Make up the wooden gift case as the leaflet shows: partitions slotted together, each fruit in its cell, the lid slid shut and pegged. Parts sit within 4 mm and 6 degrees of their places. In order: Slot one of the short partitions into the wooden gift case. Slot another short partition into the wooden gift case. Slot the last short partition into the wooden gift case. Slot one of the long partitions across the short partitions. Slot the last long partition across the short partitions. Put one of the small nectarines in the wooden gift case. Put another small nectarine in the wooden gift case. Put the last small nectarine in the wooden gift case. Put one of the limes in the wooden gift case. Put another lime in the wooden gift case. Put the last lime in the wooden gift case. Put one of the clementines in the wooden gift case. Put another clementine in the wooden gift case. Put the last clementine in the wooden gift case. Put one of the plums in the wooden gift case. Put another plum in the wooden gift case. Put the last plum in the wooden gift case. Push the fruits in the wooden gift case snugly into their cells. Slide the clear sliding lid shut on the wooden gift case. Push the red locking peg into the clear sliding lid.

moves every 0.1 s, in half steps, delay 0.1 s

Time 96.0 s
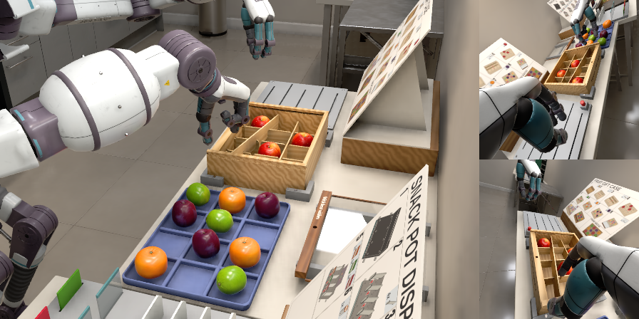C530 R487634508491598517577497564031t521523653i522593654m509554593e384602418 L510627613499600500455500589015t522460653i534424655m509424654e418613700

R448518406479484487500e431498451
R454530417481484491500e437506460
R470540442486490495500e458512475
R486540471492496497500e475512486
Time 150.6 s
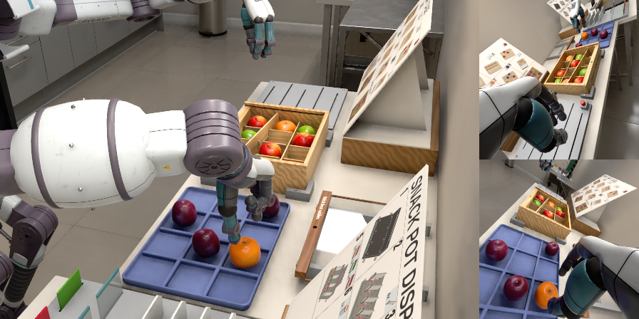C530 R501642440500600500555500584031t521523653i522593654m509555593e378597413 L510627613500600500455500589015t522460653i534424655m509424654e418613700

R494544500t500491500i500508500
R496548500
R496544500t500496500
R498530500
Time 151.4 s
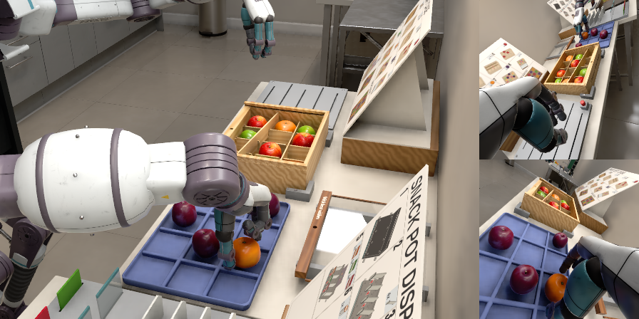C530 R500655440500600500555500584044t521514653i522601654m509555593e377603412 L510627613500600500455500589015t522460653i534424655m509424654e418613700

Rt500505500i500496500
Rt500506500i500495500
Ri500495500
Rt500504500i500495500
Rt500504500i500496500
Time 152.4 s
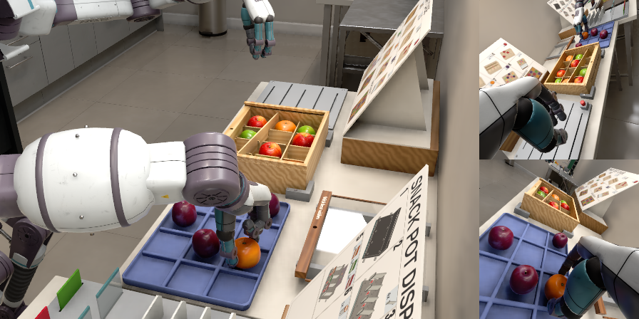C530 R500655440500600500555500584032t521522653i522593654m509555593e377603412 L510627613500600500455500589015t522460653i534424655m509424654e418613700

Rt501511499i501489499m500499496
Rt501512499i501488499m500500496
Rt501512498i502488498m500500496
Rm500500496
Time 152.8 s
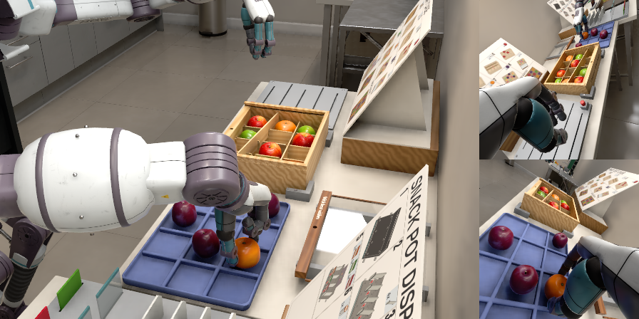C530 R499655440500600500555500584029t521524653i522591655m509554588e377603412 L510627613500600500455500589015t522460653i534424655m509424654e418613700

Rm500500496
hold
Rm500500496
R500494500
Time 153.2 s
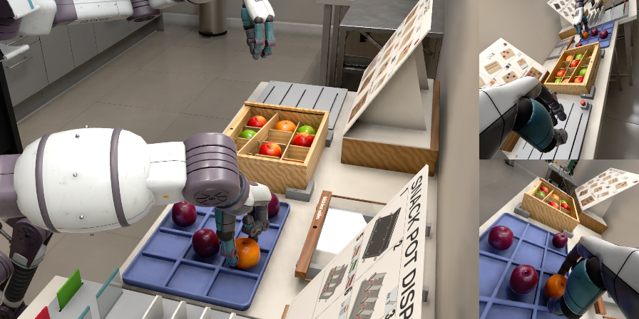C530 R500655440500600500555500584028t521524653i522591654m509554583e377603412 L510627613500600500455500589015t522460653i534424655m509424654e418613700

R500482500m500501497e502484500
R500468500
R500458500
R500442504
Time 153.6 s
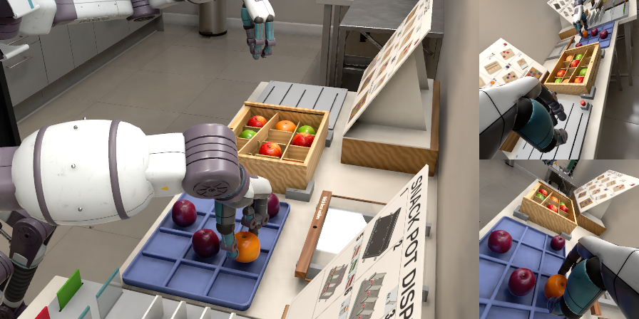C530 R499650440500600500555500584029t521524653i522591654m509555580e377601412 L510627613500600500455500589015t522460653i534424655m509424654e418613700

R501416510e506460502
R500416534e510460505
R499438570e506468504
R501468600e513480509
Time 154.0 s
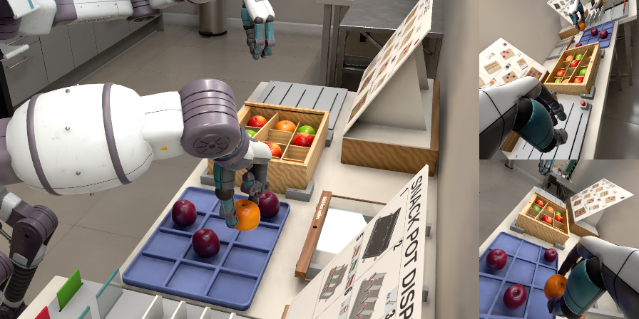C530 R499635445500600500555500583029t521524653i522591654m509555580e378594413 L510626613500600500455500589015t522460653i534424655m509424654e418613700

R502488612e513490511
R502496614e517494513
R500500614e519496515
R498500614e527494520
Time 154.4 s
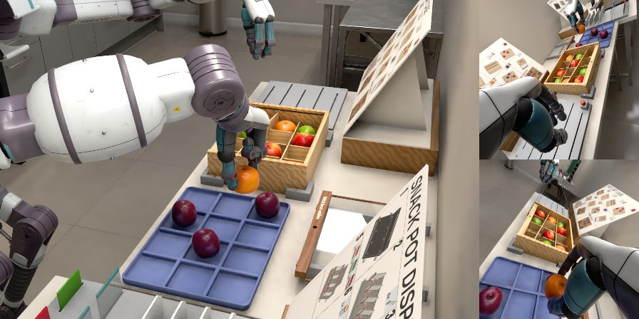C530 R499632468500600499555501583029t521524653i522591654m509555580e381591415 L510627613499600500455500589015t522460653i534424655m509424654e418613700

R500498616e528492524
R500500614e530494526
R500498614e534494530
R500500614e536488534
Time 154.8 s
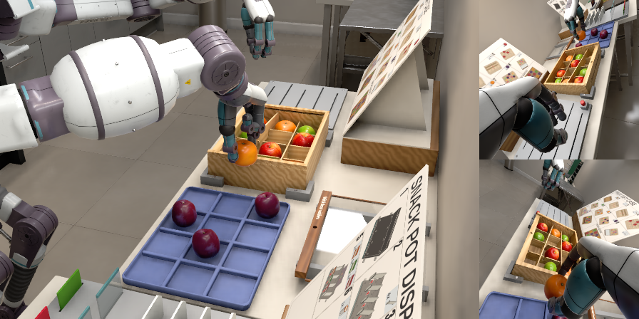C530 R499632493500600499555501583029t521524653i522591654m509555580e386589420 L510627613500600500455500589015t522460653i534424655m509424654e418613700

R500498614e536486536
R498500614e539490541
R501500610e539492543
R500500594e535488540
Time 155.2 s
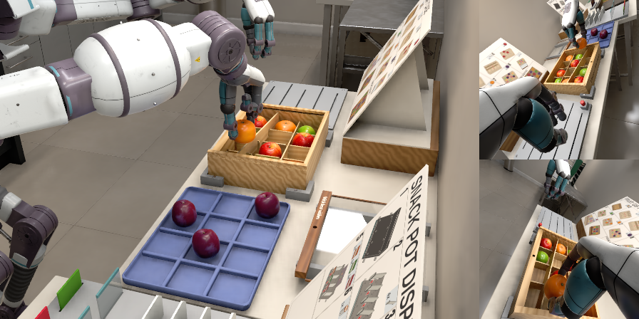C530 R499632517500600500555501584029t521524653i522591654m509555580e394587428 L510627613500600500455500589015t522460653i534424655m509424654e418613700

R499500570
R499498540
R499498516
hold
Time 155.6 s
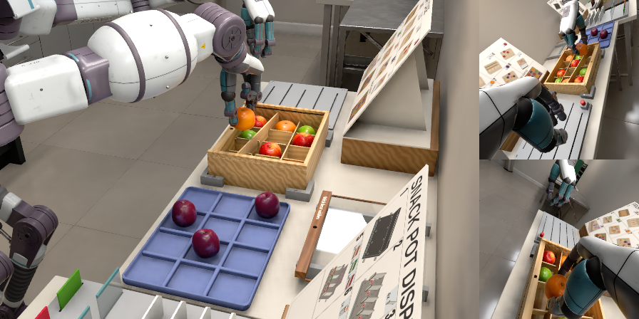C530 R499632530500600499555500583029t521524653i522591654m509555580e400585435 L510627613500600500455500589015t522460653i534424655m509424654e418613700

hold
hold
R500516502
R500534504
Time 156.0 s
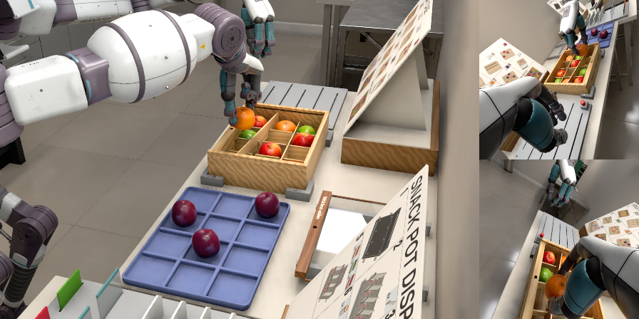C530 R499632530500600500555500584029t521524653i522591654m509555580e400585435 L510627613500600500455500589015t522460653i534424655m509424654e418613700

R500548504
R500548502e502518500
R500544502e502516500
R500536500e502516500
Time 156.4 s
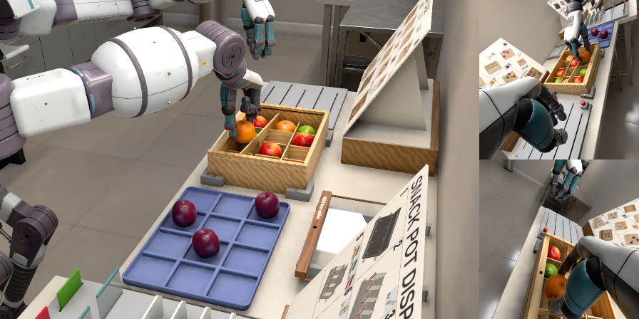C530 R499642531500600500555500584029t521524653i522591654m509555580e400589435 L510627613500600500455500589015t522460653i534424655m509424654e418613700

R498534500e502516500
R500526500
R500516500
hold
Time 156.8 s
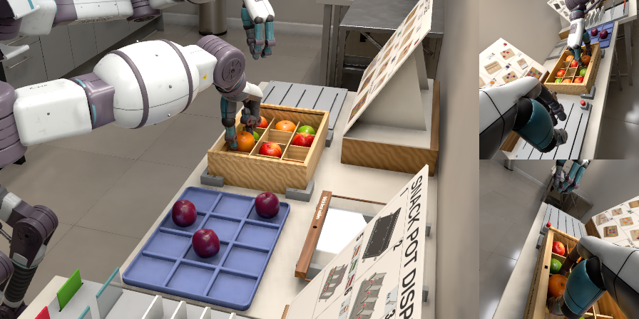C530 R499649531500600500555500584029t521524653i522591654m509555580e401593435 L510627613500600500455500589015t522460653i534424655m509424654e418613700

hold
hold
Rt498494500i499504500m500501499
Rt498491500i499505500
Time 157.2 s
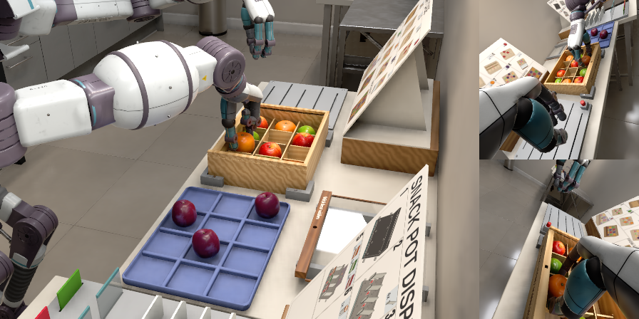C530 R499649531500600500555500584029t522524653i522591654m509555580e401593435 L510627613500600500455500589015t522460653i534424655m509424654e418613700

Rt498490500i499505500
Rt499494500i501504500
Rt500501500i502501500
Rt501504500
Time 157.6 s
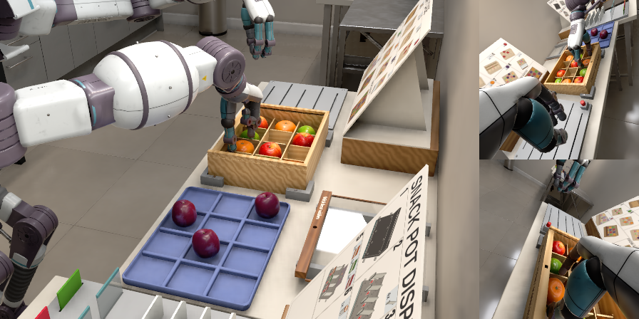C530 R499649531500600500555500584042t520515653i522597654m509556579e401593435 L510627613500600500455500589015t522460653i534424655m509424654e418613700

Rt501505500i503499500
hold
Rt500502500i503500500
hold
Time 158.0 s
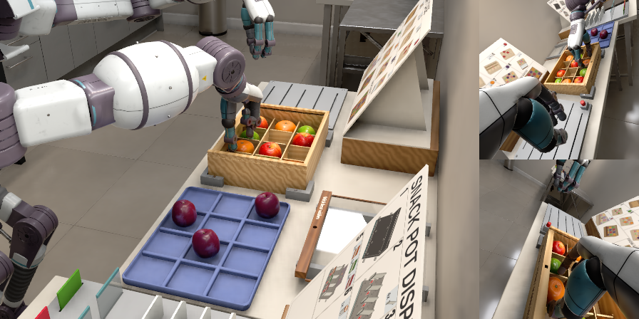C530 R499649531500600500555500584037t521519653i525596654m509556579e401593435 L510627613500600500455500589015t522460653i534424655m509424654e418613700

Ri503500500
hold
R500496500t501500500i495501500m500498514
R500476500t501502500
R498452496t501506500i495496500m500499509
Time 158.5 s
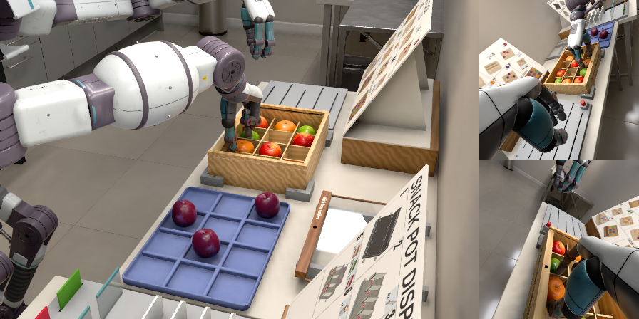C530 R499648531500600500555500584036t520520653i527596654m509555581e401593435 L510627613500600500455500589015t522460653i534424655m509424654e418613700

R489434479t501500500i498499500m500501504e485466485
R479434454500498500500t500498500e472466470
R467456426e455484451
R456484405500496502500e438504436
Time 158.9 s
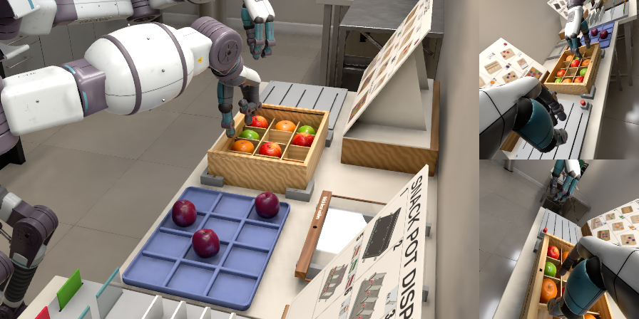C530 R497637526501600500555500584033t522522653i522595654m509555593e397587431 L510627613500600500455500589015t522460653i534424655m509424654e418613700

R453500395500496502500e432512433
R453502395500496502500e430510437
R451502396500496502500e430512441
R451500396e430514445
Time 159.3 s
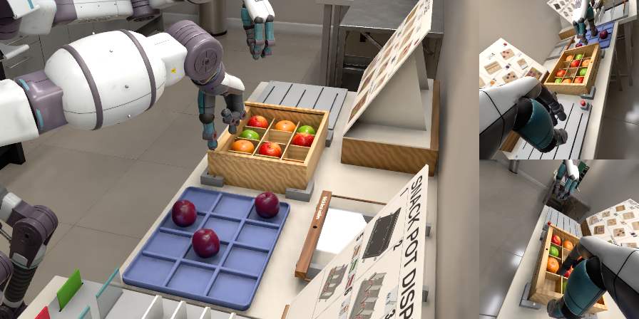C530 R487635505501600500553500585035t521520653i522596654m509555593e384588418 L510627613500600500455500589015t522460653i534424655m509424654e418613700

R451502396500496502500e427510449
R453504395500496502500e431510455
R455514399e431512459
R456526407500496502500e438518466
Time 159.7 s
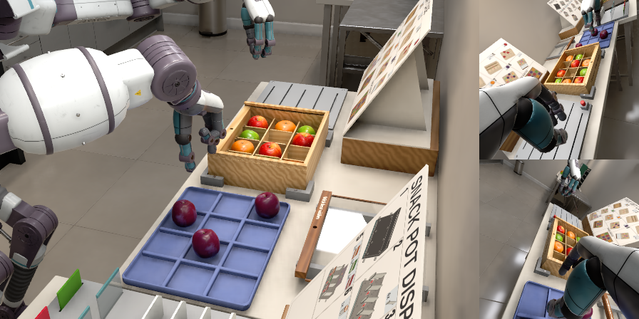C530 R477634484501600500550500586035t521520653i522596654m509555593e368591407 L510626613500600500455500589015t522460653i534424655m509424654e418613700

R470532436
R484534465
R495524488
hold
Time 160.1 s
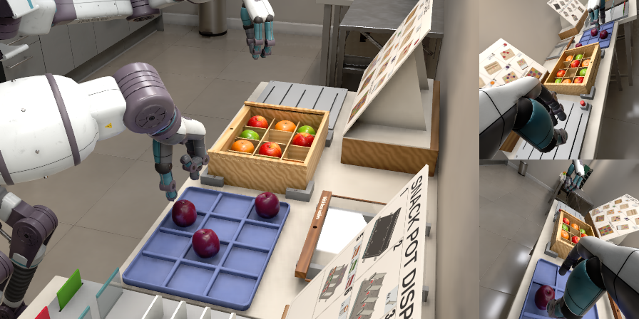C530 R471641469501600500549499587035t521520653i522596654m509555593e358595401 L510626613500600500455500589015t522460653i534424655m509424654e417613700

hold
hold
R498516500t500498500i500502500
R498532500t500497500i500503500
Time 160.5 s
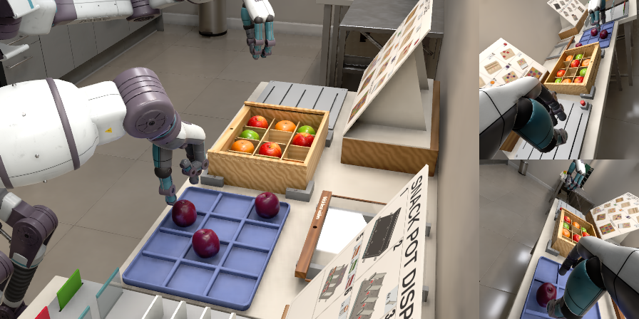C530 R471642469500600500549500587035t521520653i522596654m509555593e358595401 L510627613500600500455500589015t522460653i534424655m509424654e417613700

R496546500
R498548500e494514498
R498542502
R498530502
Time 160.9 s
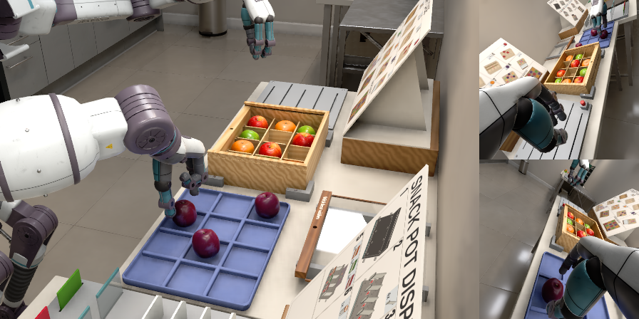C530 R470650469500600500549500587039t521517653i522598654m509555593e357599401 L510627613500600500455500589015t522460653i534424655m509424654e418613700

R500518500
hold
R500500500
hold
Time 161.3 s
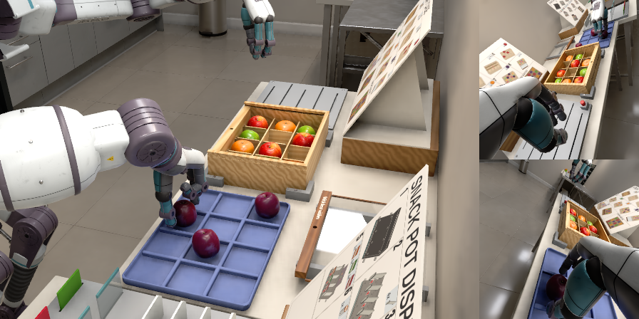C530 R470654469500600500549500587039t521517653i522599654m509555593e357600401 L510627613500600500455500589015t522460653i534424655m509424654e418613700

Rt501503500i500498500
Rt501506500i500495500
Rt500506500
Ri500496500
Rt499503500i500496500
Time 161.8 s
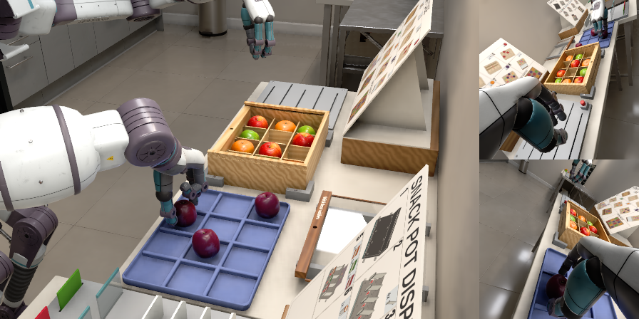C530 R470654469500600500549500587032t522522653i522594654m509555593e357600401 L510627613500600500455500589015t522460653i534424655m509424654e418613700

Rt500503500i500496500
Rt500504500i500496500
Rt500504500i500496500
Rt501500500i500499500
Rt501504499i501496499m500500498
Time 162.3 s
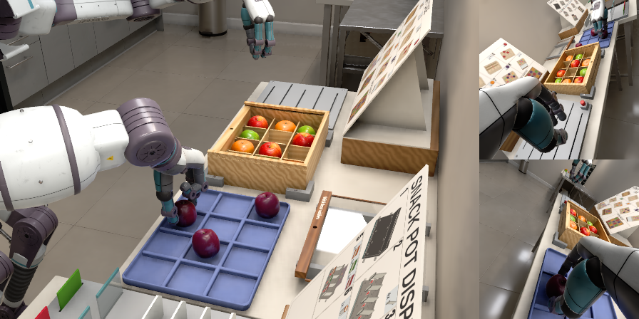C530 R470654469500600500549500587027t521526653i522590655m509555593e357600401 L510627613500600500455500589015t522460653i534424655m509424654e418613700

Rt501509498i501491498m500499496
Rt500511498i501489498
Rm500500496
Rt500511498m500500496
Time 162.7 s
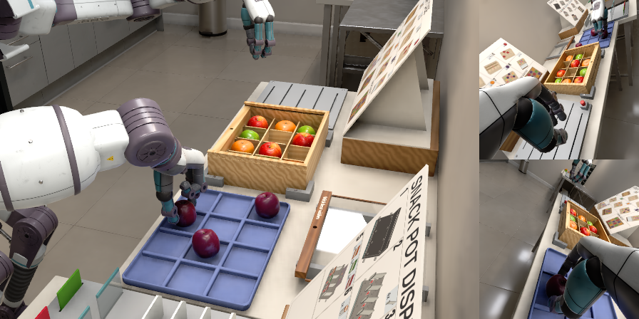C530 R470654469500600500549500587024t521527653i522589654m509554590e357600401 L510627613500600500455500589015t522460653i534424655m509424654e418613700

Rt501511498i501490498m500500496
Rm500500496
hold
Ri501490499m500500496
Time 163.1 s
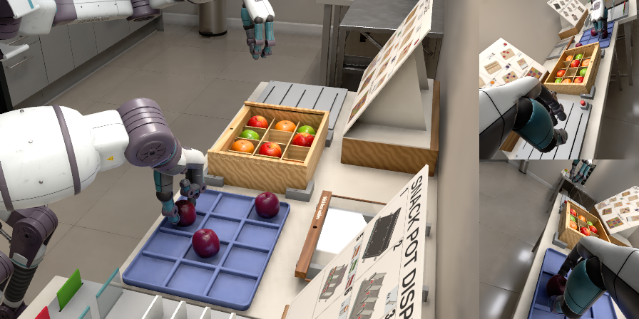C530 R470654469500600500549500587023t521528653i522588654m509554584e357600401 L510627613500600500455500589015t522460653i534424655m509424654e418613700

hold
R500498500m500500496
R500488500
R500478500
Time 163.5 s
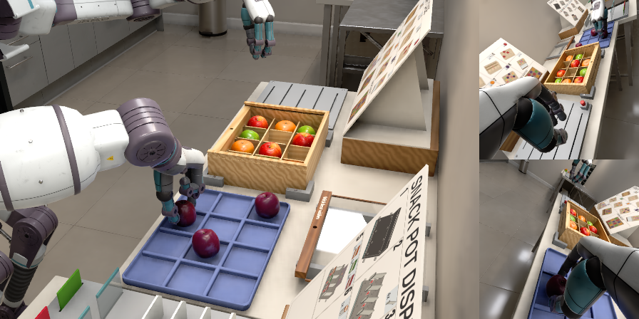C530 R470654469500600500549500587023t521528653i522588655m509554580e357600401 L510627613500600500455500589015t522460653i534424655m509424654e418613700

R500468500t502510499m500501499
R500460500
R502440502e506472502
R508424507e510464505
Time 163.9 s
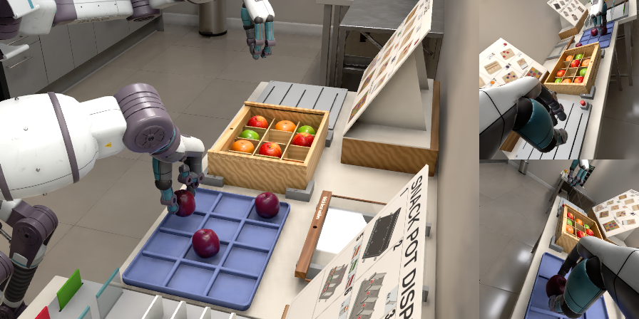C530 R470647469500600500549500587024t521528653i522588655m509555579e357598401 L510627613500600500455500589015t522460653i534424655m509424654e418613700

R528424524e533466516
R549442543e558474530
R570468561e577482543
R580488566e585488552
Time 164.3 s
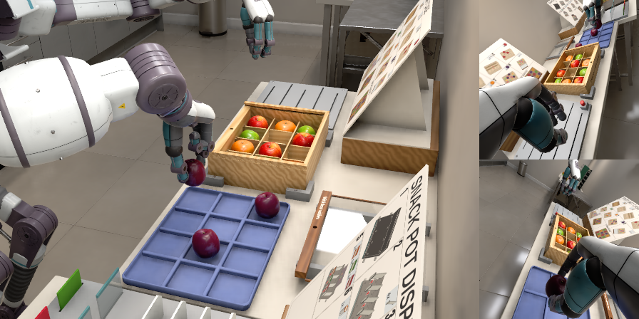C530 R477633475500600500549500587024t522528653i522588655m509555579e364592404 L510627613500600500455500589015t522460653i534424655m509424654e418614700

R580500568e582494556
R580502568e580496560
R580500570e578496563
R580502570e576496567
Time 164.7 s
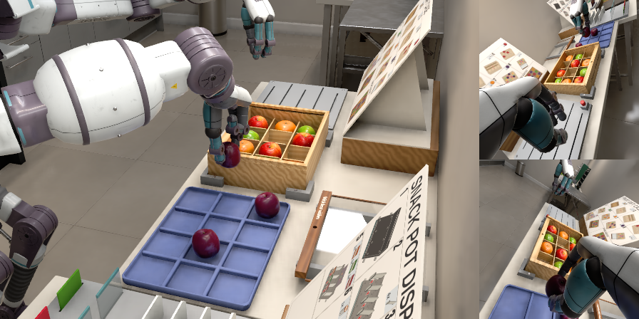C530 R494632489499600500549500587024t522528653i522588655m509555579e382590416 L510627613500600500455500589015t522460653i534424655m509424654e418613700

R580502570e577498573
R580502568e573498577
R580502568e571498583
R580500568e568498589
